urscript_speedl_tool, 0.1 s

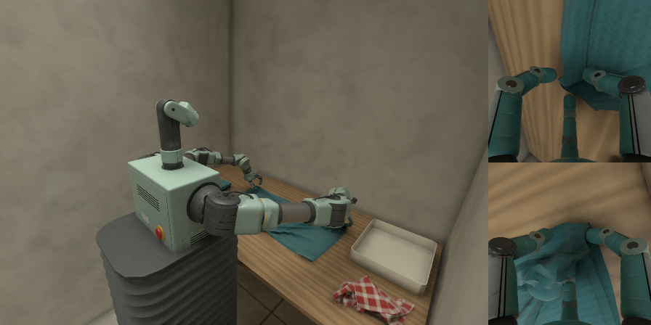R 501 688 978, 32 85 42, -2 45 -89, 48, tips 0 -33 147, 28 16 147, -28 16 147. L 94 692 1387, 41 85 33, -14 41 -90, 38, tips 0 28 147, 23 -14 147, -23 -13 147. Base. Camera 1531, 1 36 93, 100 -2 0

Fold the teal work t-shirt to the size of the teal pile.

speedl(in_tool([0.035, -0.052, -0.084, 0.00, 0.00, 0.00]), a=5) # right
rq_move(157) # right
set_thumb([0.000, -0.009, 0.000]) # right
set_index([0.000, 0.000, 0.000]) # right
set_middle([-0.006, 0.009, 0.001]) # right
speedl(in_tool([0.013, -0.036, -0.106, 0.00, 0.00, 0.00]), a=5) # left
rq_move(176) # left
set_thumb([0.000, 0.000, 0.000]) # left
set_index([0.014, -0.016, 0.000]) # left
set_middle([-0.014, -0.008, 0.000]) # left
set_base([0.000, 0.000, 0.00])
